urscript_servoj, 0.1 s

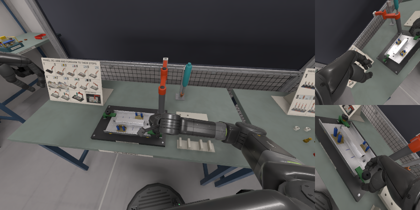R joints 47 32 -70 124 22 -87 66, 386 -46 81, 0 3 -100, 98 21 1, 47, tips 14 14 124, 24 76 125, 6 76 125, -10 40 66, -22 39 60. L joints 70 64 -31 97 90 -94 -6, 452 359 370, 0 0 -100, -82 57 0, 12, tips 15 -33 125, 24 -60 126, 6 -61 125, -10 -40 66, -22 -39 60. Torso joints 375. Base. Head -9 47. Camera 71 -9 617, 67 -11 -73, -15 -99 0
servoj([0.8149, 0.5611, -1.2286, 2.1618, 0.3893, -1.5259, 1.1543]) # right
rq_move(129) # right
set_thumb([0.014, 0.014, 0.124]) # right
set_index([0.024, 0.076, 0.125]) # right
set_middle([0.006, 0.076, 0.125]) # right
set_ring([-0.010, 0.040, 0.066]) # right
set_little([-0.022, 0.039, 0.060]) # right
servoj([1.2194, 1.1202, -0.5424, 1.7001, 1.5668, -1.6439, -0.1115]) # left
rq_move(222) # left
set_thumb([0.015, -0.033, 0.125]) # left
set_index([0.024, -0.060, 0.126]) # left
set_middle([0.006, -0.061, 0.125]) # left
set_ring([-0.010, -0.040, 0.066]) # left
set_little([-0.022, -0.039, 0.060]) # left
set_torso([0.375])
set_base([0.000, 0.000, 0.0000])
set_head([-0.1554, 0.8194])

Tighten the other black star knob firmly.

servoj([0.9117, 0.7036, -1.2792, 2.1246, 0.6746, -1.1414, 0.6980]) # right
rq_move(137) # right
set_thumb([0.015, 0.017, 0.124]) # right
set_index([0.024, 0.077, 0.125]) # right
set_middle([0.007, 0.076, 0.125]) # right
set_ring([-0.010, 0.040, 0.065]) # right
set_little([-0.021, 0.039, 0.060]) # right
servoj([1.2209, 1.1200, -0.5423, 1.6982, 1.5672, -1.6452, -0.1129]) # left
set_little([-0.021, -0.039, 0.059]) # left
set_base([0.000, 0.000, -0.0004])
